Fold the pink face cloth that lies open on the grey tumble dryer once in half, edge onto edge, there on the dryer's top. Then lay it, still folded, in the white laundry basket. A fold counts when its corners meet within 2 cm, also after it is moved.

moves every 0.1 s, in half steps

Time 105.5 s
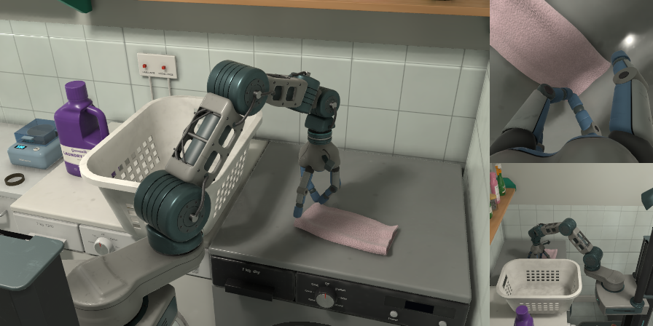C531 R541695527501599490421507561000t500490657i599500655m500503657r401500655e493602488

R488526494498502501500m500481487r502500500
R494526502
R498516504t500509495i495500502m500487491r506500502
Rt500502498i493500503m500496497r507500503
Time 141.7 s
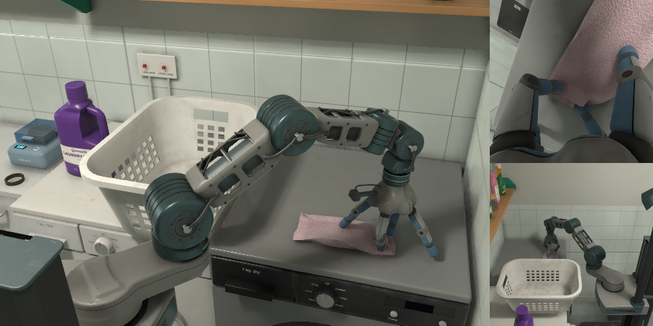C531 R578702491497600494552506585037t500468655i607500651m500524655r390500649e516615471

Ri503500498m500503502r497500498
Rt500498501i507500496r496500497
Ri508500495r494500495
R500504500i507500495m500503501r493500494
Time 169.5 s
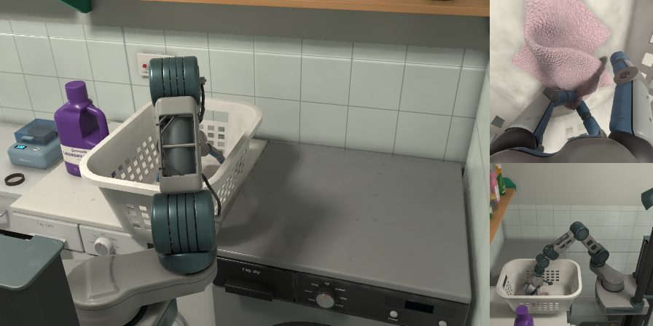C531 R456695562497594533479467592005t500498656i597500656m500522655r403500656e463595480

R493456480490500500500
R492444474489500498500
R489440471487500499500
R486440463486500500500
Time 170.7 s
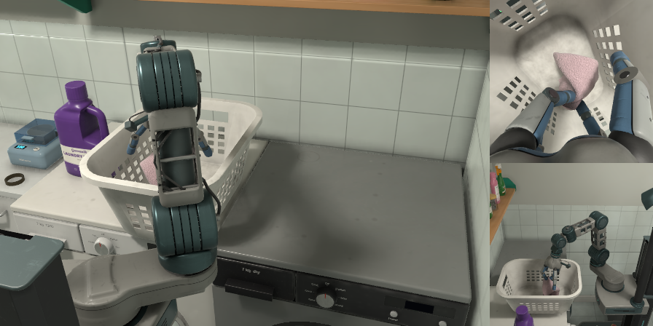C531 R446660531495597524505476597005t500498656i597500656m500522655r403500656e465582448

R483456444507520510500
R484458445505518511500
R484460445505518511500
R484460445504518512500
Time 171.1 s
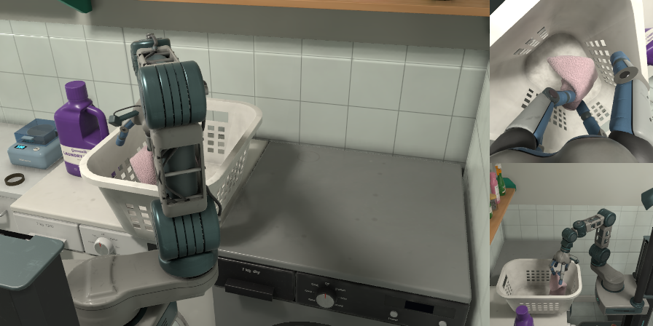C531 R443652520492595529518472594005t500498656i597500656m500522655r403500656e469581433

R484460445504518512500
R484464453500516510500
R488472462499512508500
R493484480
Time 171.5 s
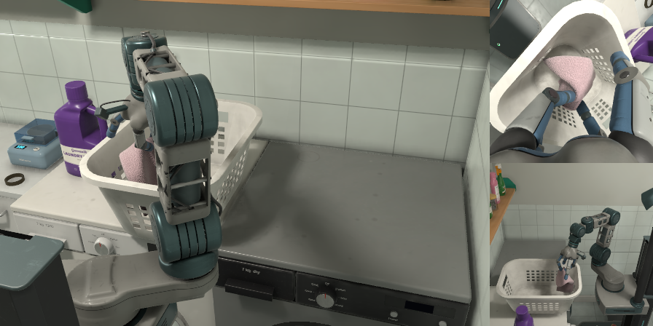C531 R440644510488594532531473591005t500498656i597500656m500522655r403500656e474583422

hold
hold
hold
hold
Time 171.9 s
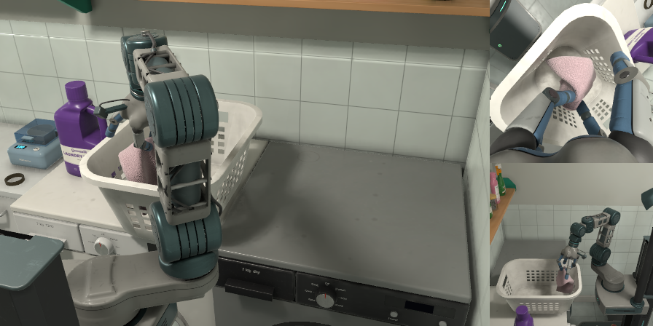C531 R440644509488594532531473591005t500498656i597500656m500522655r403500656e474583421

hold
R500500500500502500500
hold
hold
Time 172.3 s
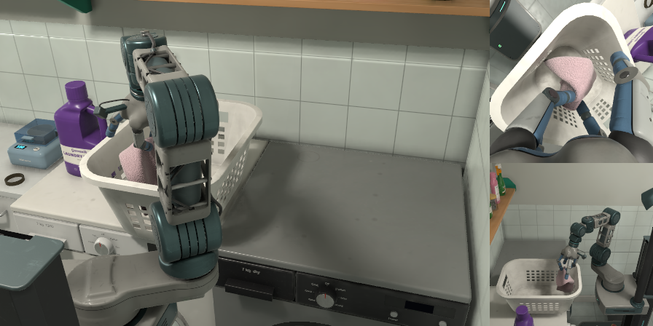C531 R440644509488594532532473591005t500498656i597500656m500522655r403500656e474583421

hold
hold
hold
hold
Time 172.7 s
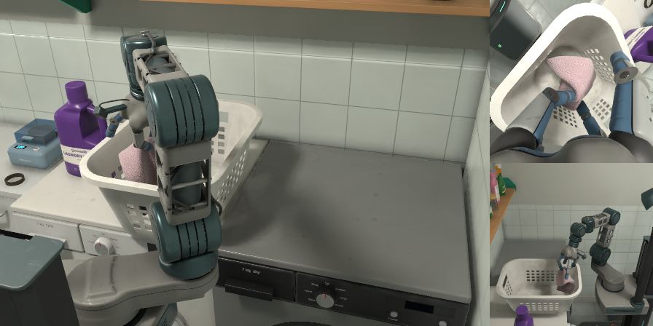C531 R440644509488594532532473591005t500498656i597500656m500522655r403500656e474583421

hold
hold
hold
hold
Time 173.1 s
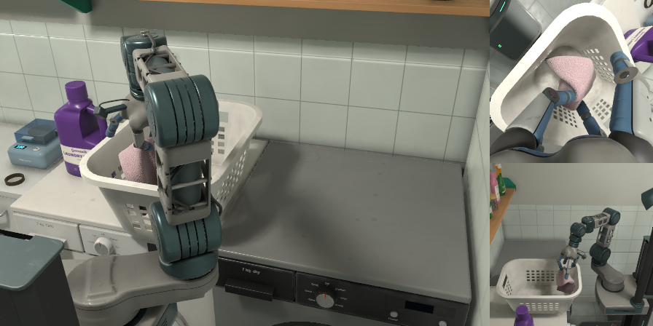C531 R440644509488594532532473591005t500498656i597500656m500522655r403500656e474583421

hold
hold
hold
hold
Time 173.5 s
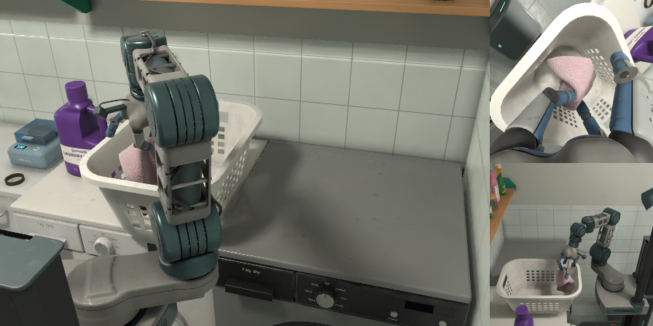C531 R440644509488594532532473591005t500498656i597500656m500522655r403500656e474583421

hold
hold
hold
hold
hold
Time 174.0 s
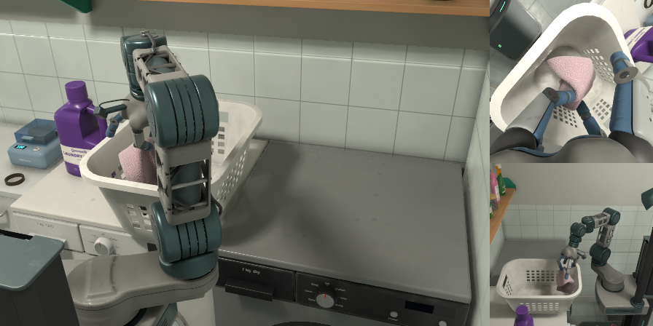C531 R440644509488594532532473591005t500498656i597500656m500522655r403500656e474583421

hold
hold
R500500507498522504500
R502502513495544506500e493494522
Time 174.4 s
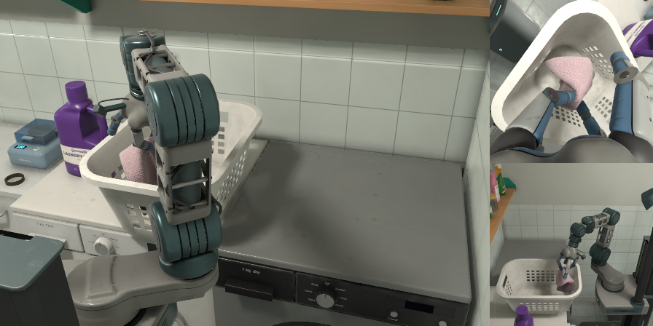C531 R440644510490594532542475587005t500498656i597500656m500522655r403500656e474583422

R503504518492554506500
R505504514492554506500
R503504515492554506500
R504504517492554506500
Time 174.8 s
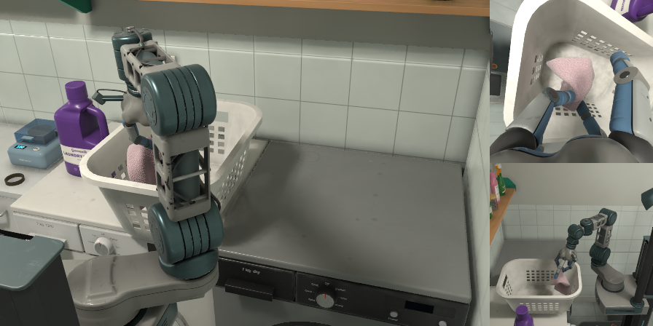C531 R441645513498596528574483565005t500498656i597500656m500522655r403500656e472582429

R504504517492554506500
R504504517493554507500
R504504517493554507500
R503504515492552506500
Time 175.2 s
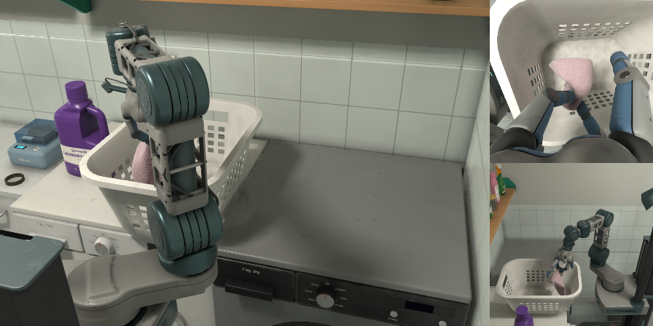C531 R442646517503597522594490531005t500498656i597500656m500522655r403500656e469581436

R504504517492552506500
R504502517493550505500
R504502509497532502500
hold
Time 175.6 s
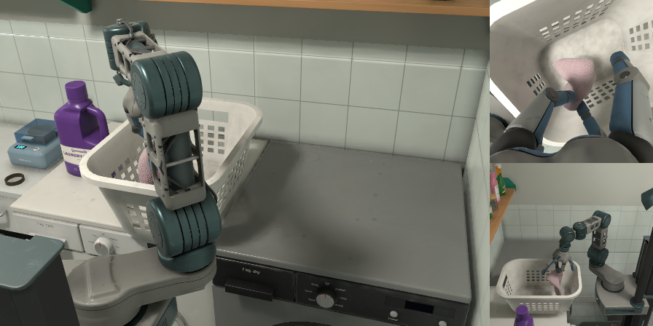C531 R443646519505598517600494504005t500498656i597500656m500522655r403500656e466581443

hold
hold
hold
hold
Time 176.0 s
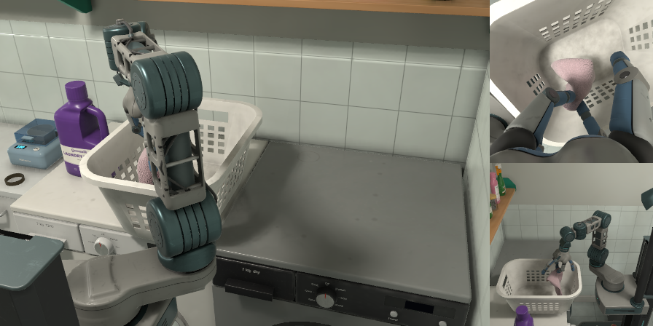C531 R443646519506598517600494504005t500498656i597500656m500522655r403500656e466581443

hold
hold
hold
hold
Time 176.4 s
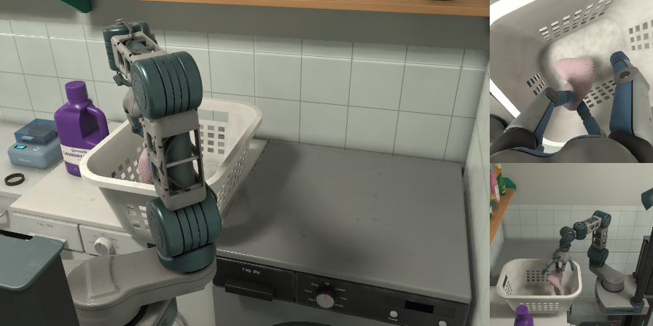C531 R443646519506598517600494504005t500498656i597500656m500522655r403500656e466581443

hold
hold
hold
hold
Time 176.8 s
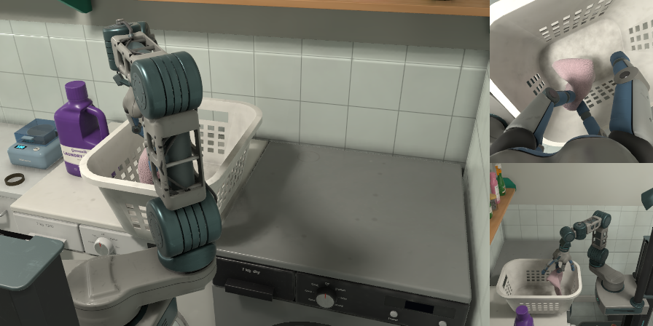C531 R443646519506598517600494504005t500498656i597500656m500522655r403500656e466581443

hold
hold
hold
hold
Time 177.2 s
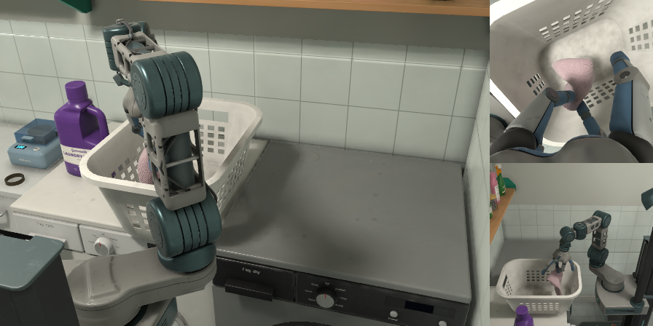C531 R443646519506598517600494504005t500498656i597500656m500522655r403500656e466581443

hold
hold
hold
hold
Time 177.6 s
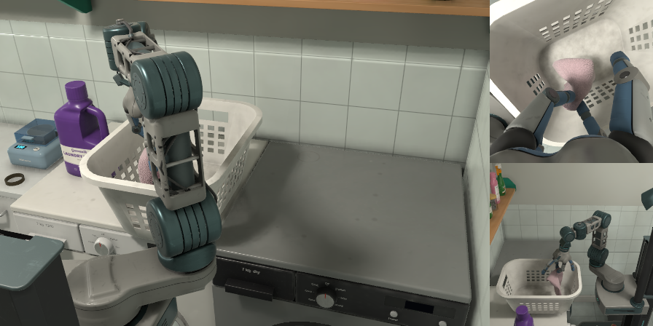C531 R443646519506598517600494504005t500498656i597500656m500522655r403500656e466581443

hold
R504516517
R510532535
R515542546498500501500
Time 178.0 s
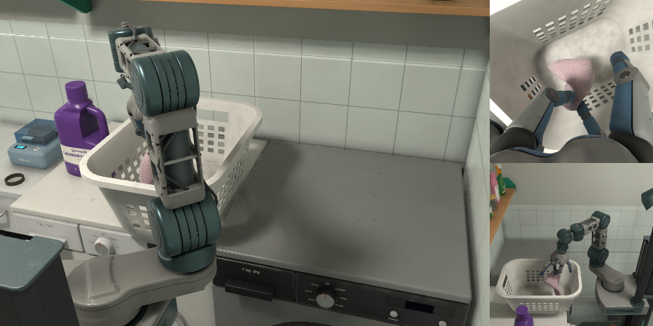C531 R444651524506598517600494504005t500498656i597500656m500522655r403500656e465582445

R515542546
R515542546
R515544546
R515544546503498500500
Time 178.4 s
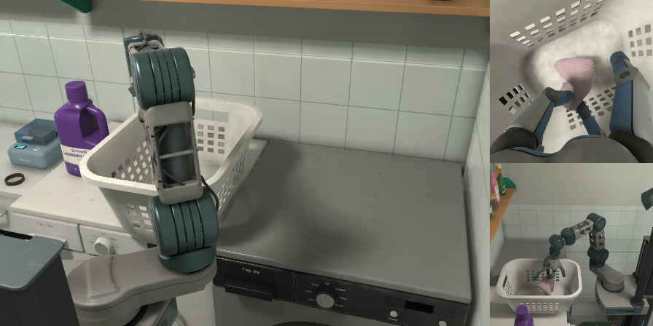C531 R447660534505599516600494504005t500498656i597500656m500522655r403500656e462583454

R515542546502494499500
R515542546500490497500
R514544544500486497500
R513540540502484499500
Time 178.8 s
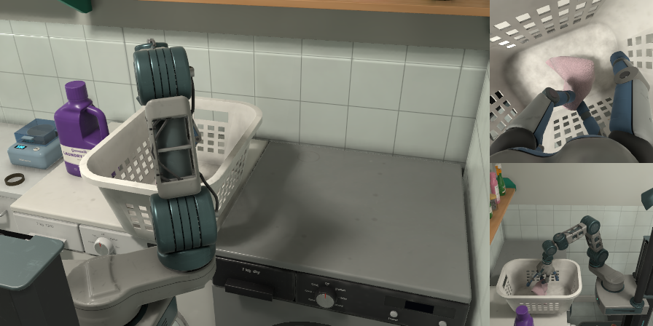C531 R450670543505599516599492513005t500498656i597500656m500522655r403500656e461586464

R511532534502486499500
R507520520
hold
hold
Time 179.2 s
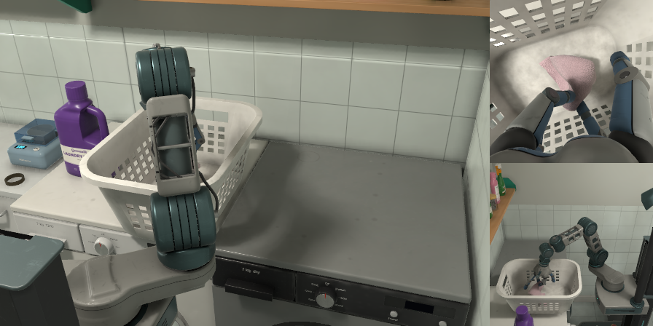C531 R451673547505598517598492517005t500498656i597500656m500522655r403500656e460587469

R502498499500500500500
hold
hold
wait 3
R502500479499496498500
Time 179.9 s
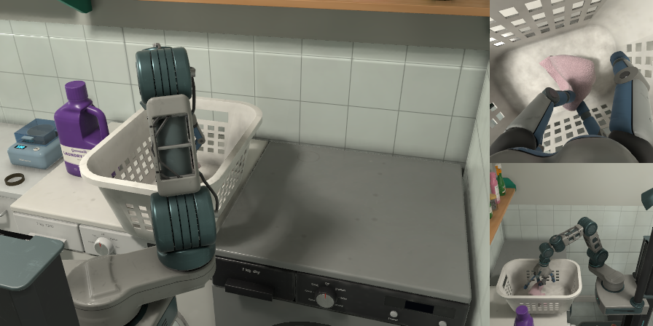C531 R452673547505598517598492518005t500498656i597500656m500522655r403500656e460587469

R503498456499492498500
R507496444499490498500
R509498443499490498500
R507500444499490498500
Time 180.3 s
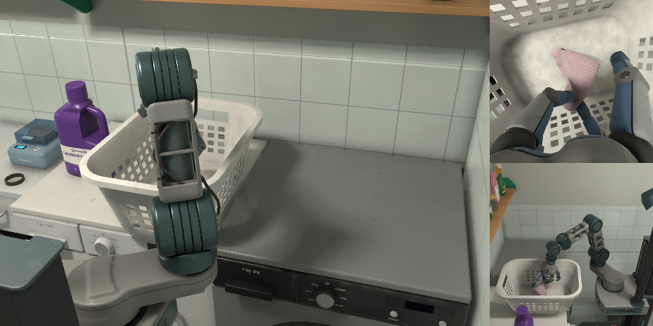C531 R453673535505598517597491524005t500498656i597500656m500522655r403500656e462585459

R505498445499490498500
R507498447499490498500
R505500455499492498500
R503500473
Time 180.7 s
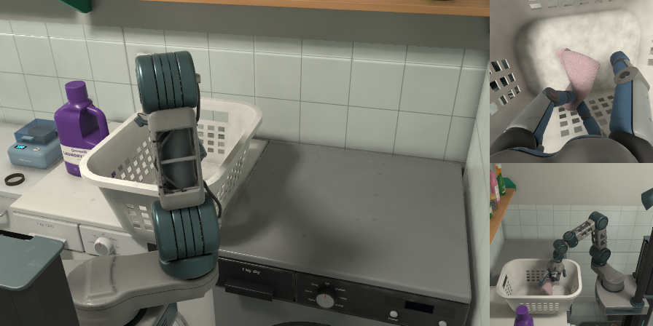C531 R454673525506598517595489531005t500498656i597500656m500522655r403500656e465583449

hold
R500500500498500501500
hold
hold
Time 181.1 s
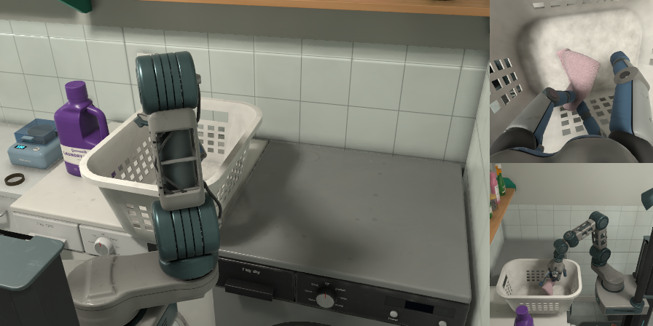C531 R454672524505598517595490531005t500498656i597500656m500522655r403500656e465582448

hold
R502506523500492497500
R502510545500482497500
R502512559500478497500
